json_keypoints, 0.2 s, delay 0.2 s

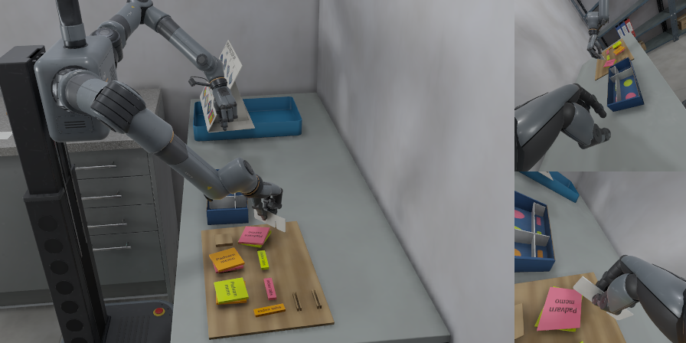R 564 -280 106, 8 5 -100, 73 68 9, 0, tips 17 38 123, 24 52 125, 6 52 124, -14 43 56. L 464 232 172, 4 -8 -100, -38 92 -8, 10, tips 17 -28 124, 25 -65 125, 6 -44 75, -13 -40 67. Base. Camera 454 -1511 909, 6 88 -47, 100 -9 -3
{"right": {"points": [555.2, -285.6, 225.6, 557.0, -286.3, 105.2, 571.6, -272.8, 107.0], "thumb": [16.9, 38.3, 123.2], "index": [23.9, 51.7, 125.1], "middle": [5.6, 51.5, 124.4], "ring": [-13.5, 42.7, 56.4]}, "left": {"points": [459.5, 240.8, 291.2, 458.1, 245.1, 170.3, 469.4, 217.9, 172.8], "thumb": [17.0, -28.0, 123.7], "index": [25.1, -64.5, 124.7], "middle": [5.6, -43.6, 75.3], "ring": [-13.1, -39.8, 66.8]}, "base": [0.0, 0.0, 0.000]}

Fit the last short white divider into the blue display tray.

{"right": {"points": [520.9, -191.1, 225.0, 521.0, -191.7, 104.6, 531.5, -174.8, 106.2], "thumb": [19.0, 52.8, 117.9], "index": [22.9, 43.5, 121.4], "middle": [5.6, 45.9, 121.0], "ring": [-13.4, 42.3, 56.7]}, "left": {"points": [459.7, 240.9, 291.0, 458.3, 245.4, 170.2, 469.7, 217.8, 172.8], "thumb": [17.1, -28.2, 123.7], "index": [25.3, -64.1, 124.9], "middle": [5.6, -44.0, 75.8], "ring": [-13.3, -40.6, 66.6]}}
